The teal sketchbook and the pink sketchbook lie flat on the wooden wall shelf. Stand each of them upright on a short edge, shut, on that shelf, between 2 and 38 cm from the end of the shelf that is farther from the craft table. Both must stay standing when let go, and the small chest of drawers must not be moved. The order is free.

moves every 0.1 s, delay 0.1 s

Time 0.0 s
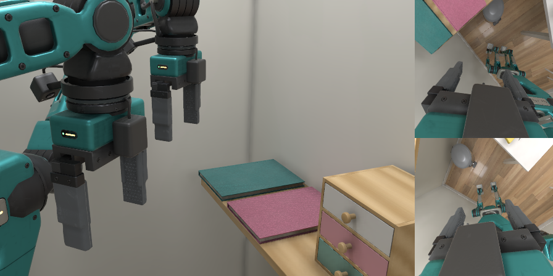C520 R471566354500600500459500409094e418524304 L486563426500600500459500409094e442528482

hold
L502502501501496500500e502501500
L504505502503491499500e506502500
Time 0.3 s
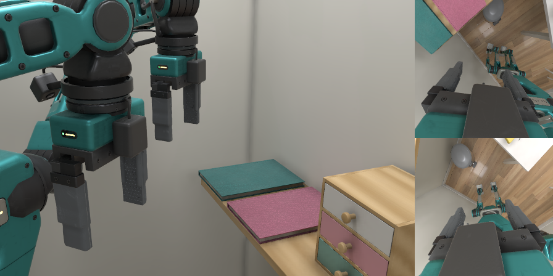C520 R471566354500600500459500409094e418524304 L486563426500600500460500408094e442528482

L507509502505485498500e505499497
L510513503507479496500e502495493
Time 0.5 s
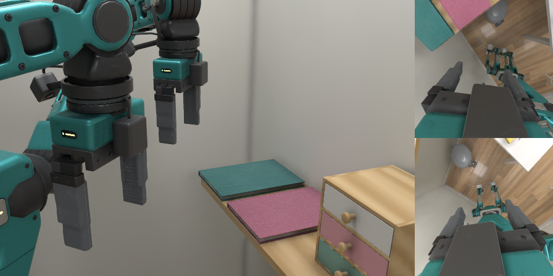C520 R471566354500600500459500409094e418524304 L487564426501600503468503405094e444528482

L512516504508474495500e505495492
L513518504508472494500e510498494
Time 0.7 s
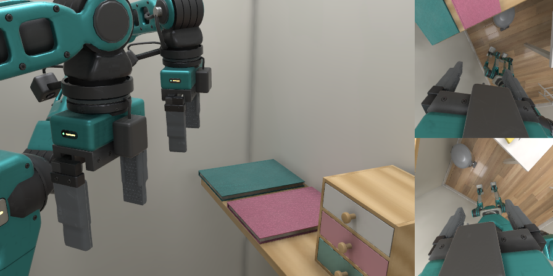C520 R471566354500600500459500409094e418524304 L489568427503599509486510401094e444527480

L513519504508472492500e511499493
L513519504508471490500e512500493
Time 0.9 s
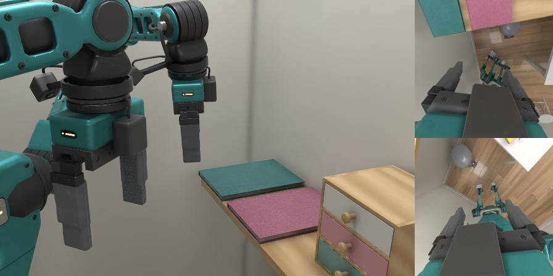C520 R471566354500600500459500409094e418524304 L492572428505598517508516402094e446527479

L513520504508471489500e514501494
L513521504507472488500e514500493
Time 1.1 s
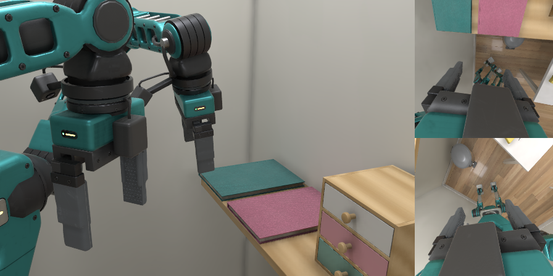C520 R471566354500600500459500409094e418524304 L495576429508597524531521407094e449527477

L513521504506473487500e514501493
L513521504505473486500e516503493
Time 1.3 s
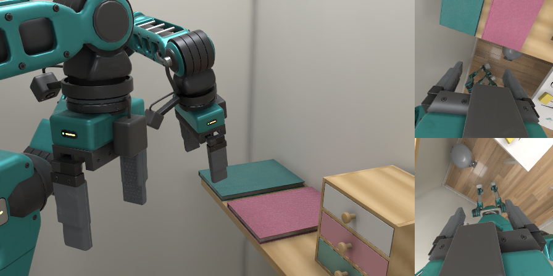C520 R471566354500600500460500409094e418524304 L498581430511594532552522417094e452527475

L513521504505474484500e516504493
L513522504504474482500e517505492
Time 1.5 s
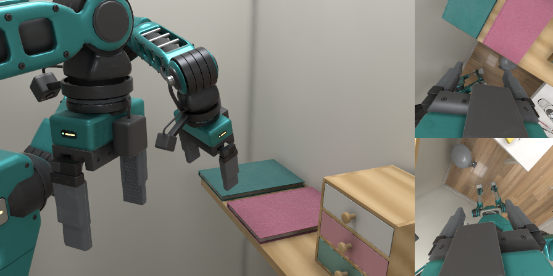C520 R471566354500600500459500409094e418524304 L501586431514591538570518431094e456527474

L514522503503475481500e519507493
L514522503502476480500e519508492
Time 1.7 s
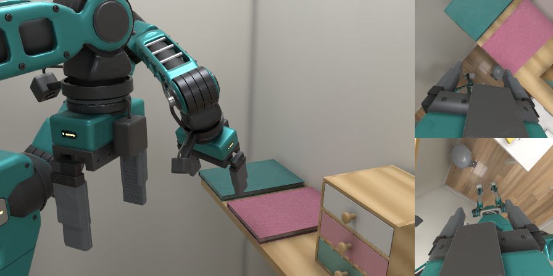C520 R471566354500600500459500409094e418524304 L504591432519587545584509447094e460528472

L514523503501477479500e519509493
L515523502499478478500e518508492
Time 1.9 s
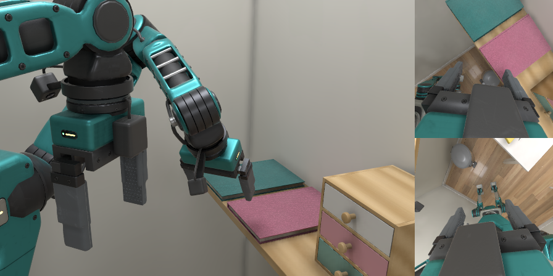C520 R471566354500600500459500409094e418524304 L507596432524583550593496463094e464530470

L516522502498479477500e519511493
L517521503497479476500e518512494
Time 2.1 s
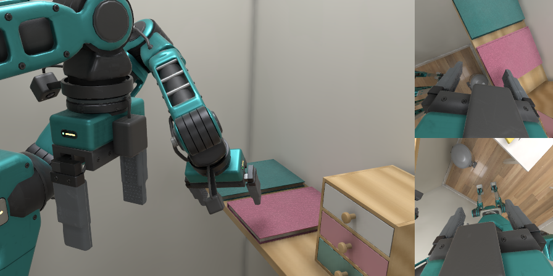C520 R471566354500600500459500409094e418524304 L511601433529579554595480478094e468532468

L518521503494480476500e518516497
L519520503493482475500e516514497
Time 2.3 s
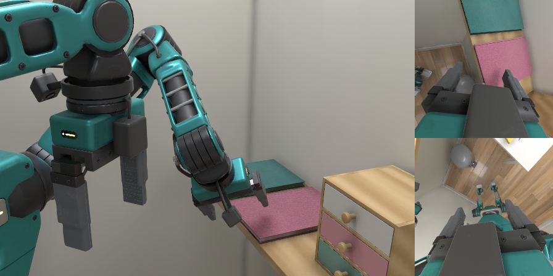C520 R471566354500600500459500409094e418524304 L515605433535575557592462494094e472535467

L519518503492485477500
L517515503492487480500
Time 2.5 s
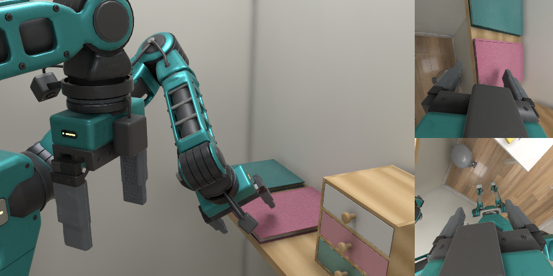C520 R471566354500600500459500409094e418524304 L519610434541571558583445508094e476538466

L514511502493490484500
L510508501494493489500
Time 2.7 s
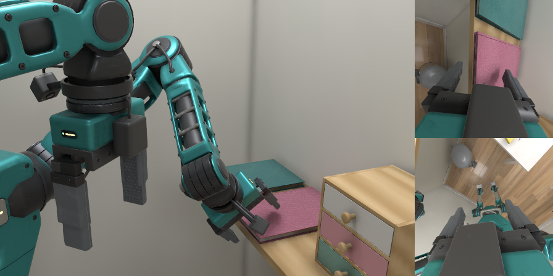C520 R471566354500600500459500409094e418524304 L522613435545568557574435519094e478539465

L506504501496496493500
hold
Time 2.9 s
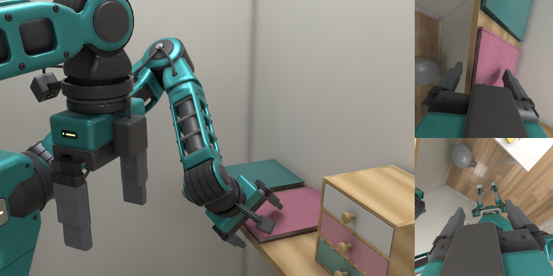C520 R471566354500600500459500409094e418524304 L524614435548567557568431525094e479540465

hold
hold
L500505500
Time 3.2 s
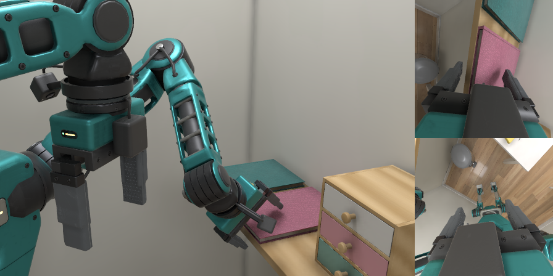C520 R471566354500600500459500409094e418524304 L525615435548567557567430526094e479541465

L501514500
L501517500
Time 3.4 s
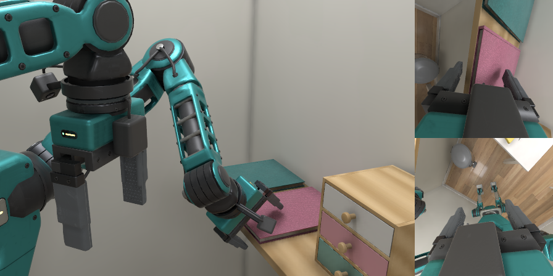C520 R471566354500600500459500409094e418524304 L525615435548567557567430526094e480541464

L500514500
L499515500499500502500
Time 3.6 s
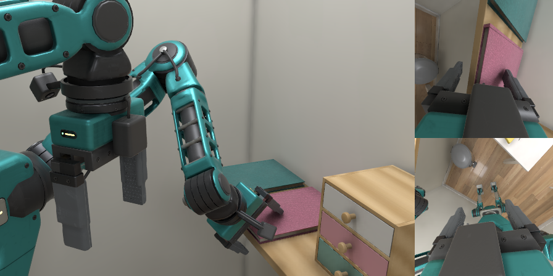C520 R470566354500600500459500409094e418524304 L525618435549566557565429526094e481542463

L498513500
L494512499499501505500
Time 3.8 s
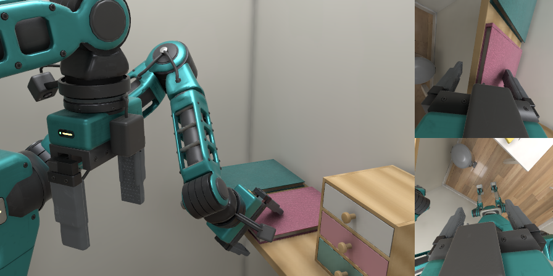C520 R470566354500600500459500409094e418524304 L525618435551564558563426526094e482542462

L489512498500501503500
L481512496501501501500
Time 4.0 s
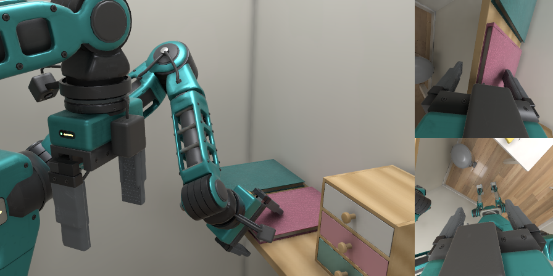C520 R470566354500600500459500409094e418524304 L525618435552563558562426525094e482542462

L476512495501501500500
L477511496501500499500
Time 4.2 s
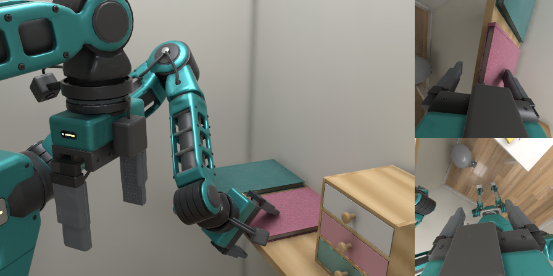C520 R471566354500600500459500409094e418524304 L523619434555560559559423524094e482541459

L477511496502500499500
L479511496502500499500
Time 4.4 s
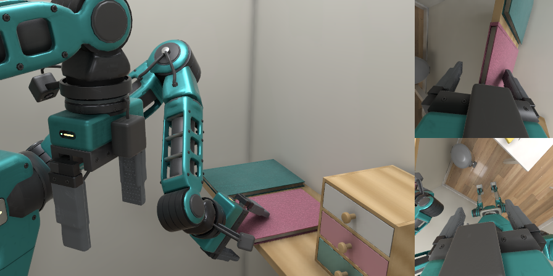C520 R470566354500600500459500409094e418524304 L518619433558556559555419522094e483541456

L481511497501500500500
L486511499500500502500
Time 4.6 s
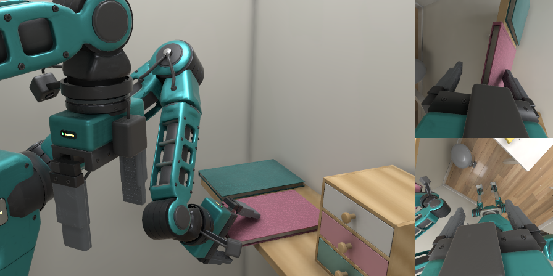C520 R470566354500600500459500409094e418524304 L514619432561551561550416520094e485540451

hold
hold
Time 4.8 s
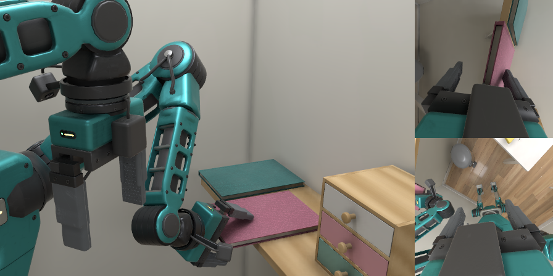C520 R470566354500600500459500409094e418524304 L512620431562548561548414519094e486541448

L496508501e503507508
L498501500499501506500e501508517
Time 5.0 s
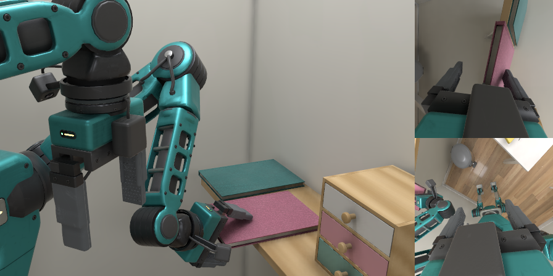C520 R470566354500600500459500409094e418524304 L512620431563548561548414519094e486541448

L502492500499503505494e496505523
L511483498e492499521
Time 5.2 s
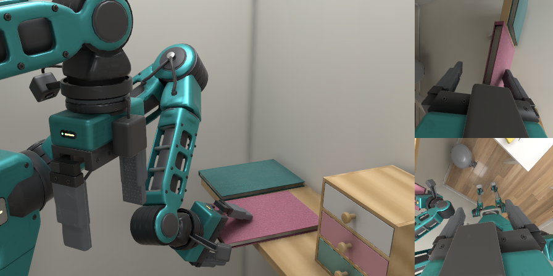C520 R471566354500600500459500409094e418524304 L512620431562550561550415519094e486542451

L518478496499500502480
L512480496
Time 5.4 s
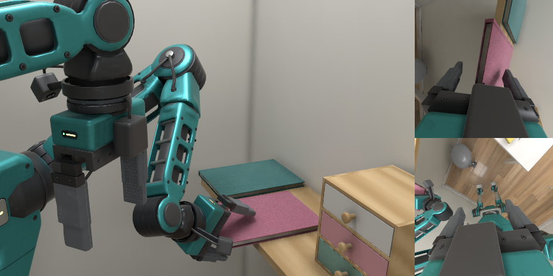C520 R471566354500600500459500409094e418524304 L514616431562551559552416518090e484542455

L503481498500500500478
L500477500
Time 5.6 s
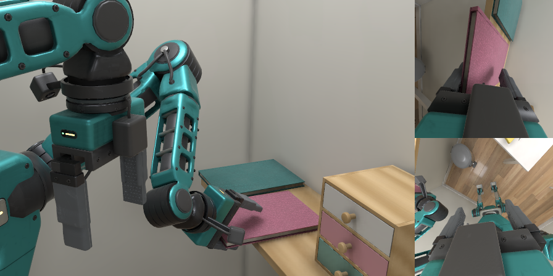C520 R471566354500600500459500409094e418524304 L517612430561552560552417519074e482540457

L500473501500500500479
L504470501
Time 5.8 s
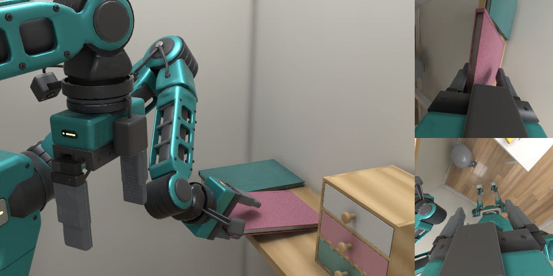C520 R471566354500600500459500409094e418524304 L517607430562552559552417519059e480538459

L508469502500500500480
L510471504e489497514
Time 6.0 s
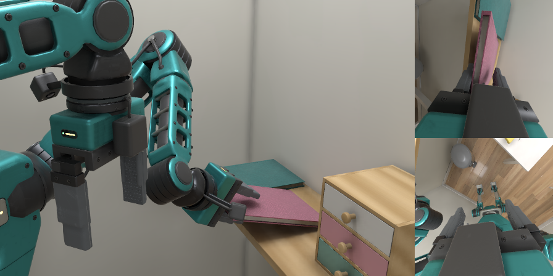C520 R471566354500600500459500409094e418524304 L518600430562552559552417519045e477536461

L510475504500500500479
L509483503
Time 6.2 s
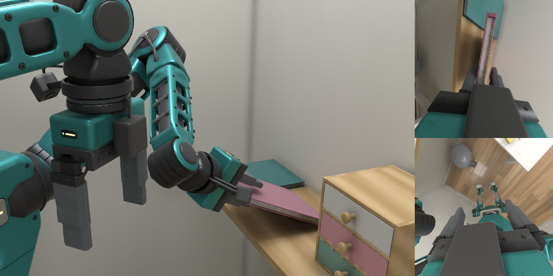C520 R471566354500600500459500409094e418524304 L520593431562552559552417519031e474535465

L507489502500500500478
L505493502
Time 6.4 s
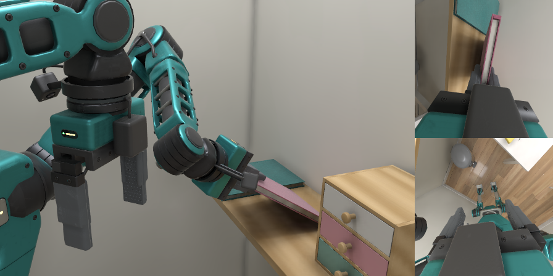C520 R471566354500600500459500409094e418524304 L522589432561552559553417519018e473535466

L502495501
L501496500501500499500
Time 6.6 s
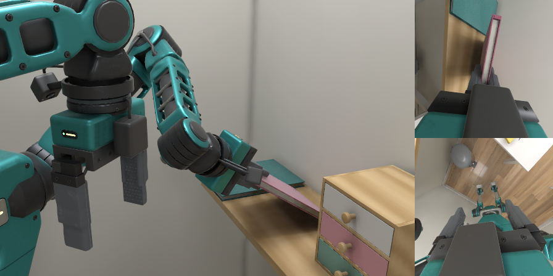C520 R471566354500600500459500409094e418524304 L523588432561553559553417519017e472535467

hold
hold
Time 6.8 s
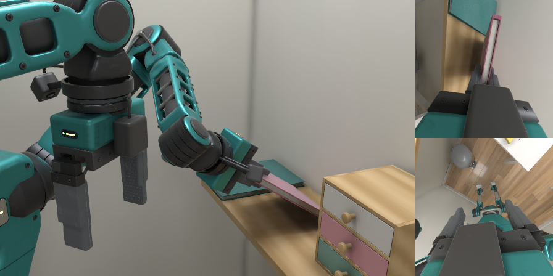C520 R471566354500600500459500409094e418524304 L523587432561553559553417519017e472534467

hold
L500495500500504501500
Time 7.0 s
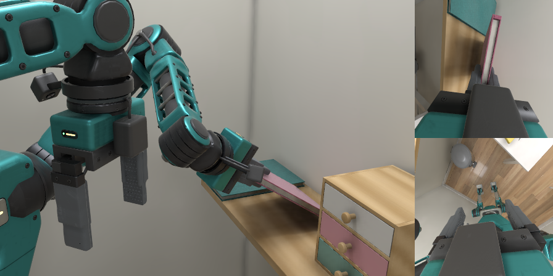C520 R471566354500600500459500409094e418524304 L523587432561552559553417519017e472534467

L502491501499508504500
L503486502499512506500
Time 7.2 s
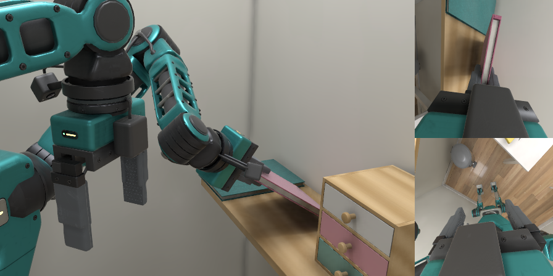C520 R471566354500600500459500409094e418524304 L524586432563554556555418517017e471535468

L504483502499515508500
L506481502499517510500
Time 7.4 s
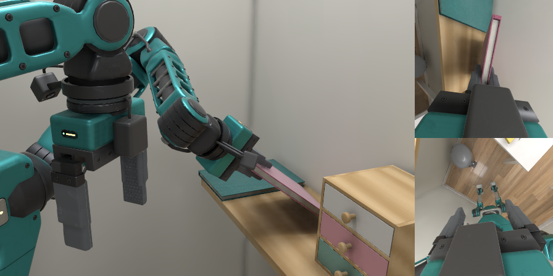C520 R471566354500600500459500409094e418524304 L524583433565559549561422512017e469536473

L507482502500518511500
L508484502501519511500
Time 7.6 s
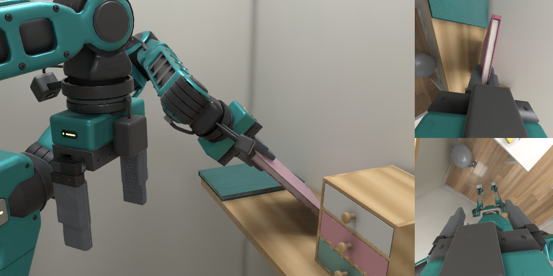C520 R471566354500600500459500409094e418524304 L526579433565565539569428504017e465539479

L509487501502519511500e497515515
L509488501503519512500
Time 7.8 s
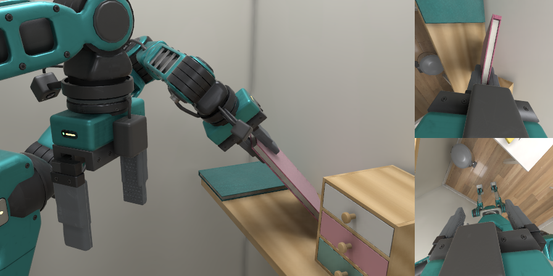C520 R471566354500600500459500409094e418524304 L528576434564571530575435493017e463542484

L510490500504519512500
L510490499504519511500
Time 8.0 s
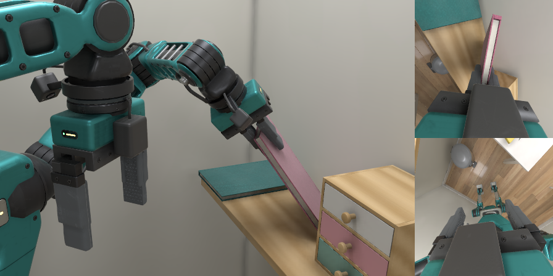C520 R471566354500600500459500409094e418525304 L530573434560577522580443481017e464545486

L510491499505519510500
L510491498506520510500
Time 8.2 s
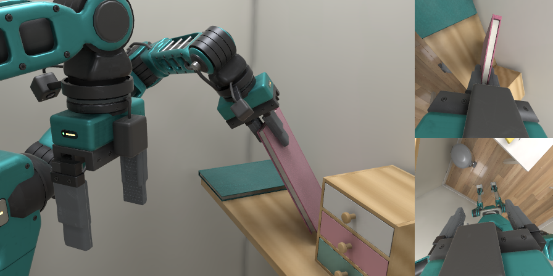C520 R471566354500600500459500409094e418525304 L532571434556581516581451467017e464545486

L510492498507520510500
L511493497507519509500
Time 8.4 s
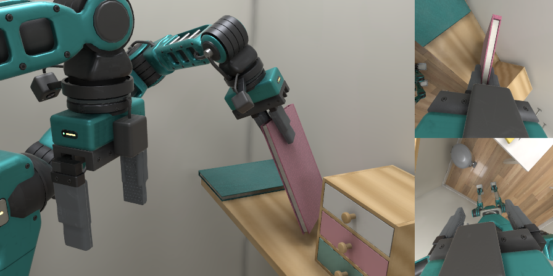C520 R471566354500600500459500409094e418525304 L535570433551585511578459453017e465544485

L511493496508519508500
L510495495509519508500
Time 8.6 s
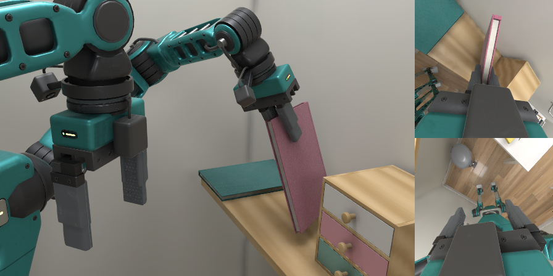C520 R471566354500600500459500409094e418525304 L537569432546588509573468440017e466543482

L510497495510519508500
L510499494510519507500
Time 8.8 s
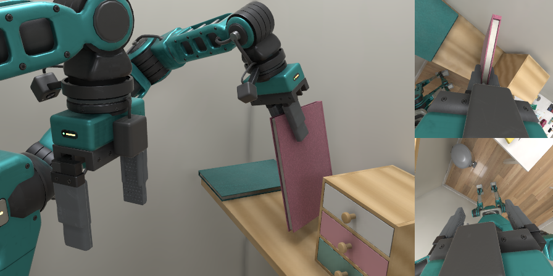C520 R471566354500600500459500409094e418525304 L539568431541591508565477428017e468541479

L509502494510519506500
L507504494509517505500e511500488
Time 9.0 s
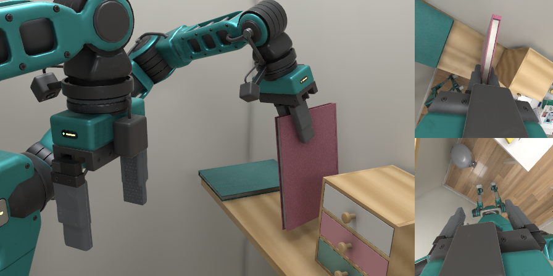C520 R471566354500600500459500409094e418525304 L542568430537592510555486418017e470539475

L506504495508514504500
L505503497506510502500
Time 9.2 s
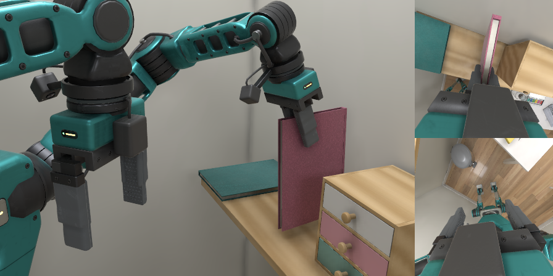C520 R471566354500600500459500409094e418524304 L543569429535593511545494411017e473539472

L503501498504507501500
L501500499502504501500
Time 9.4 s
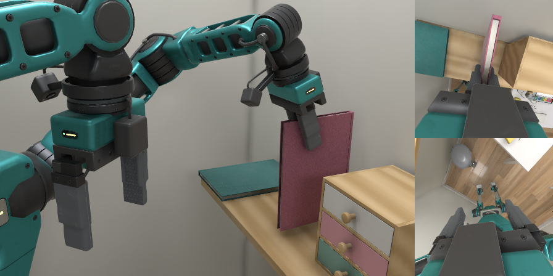C520 R471566354500600500459500409094e418524304 L544570428534593513538499408017e474539470

hold
hold
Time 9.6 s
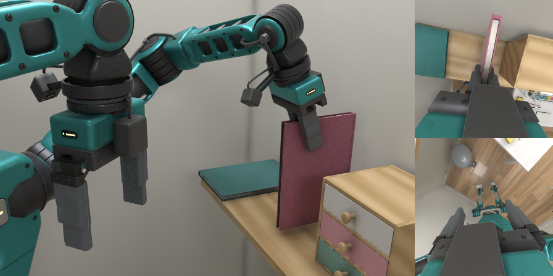C520 R471566354500600500459500409094e418524304 L544570428533593513536500407017e474539470

hold
L499500500
L499502499500500500500
L500504500
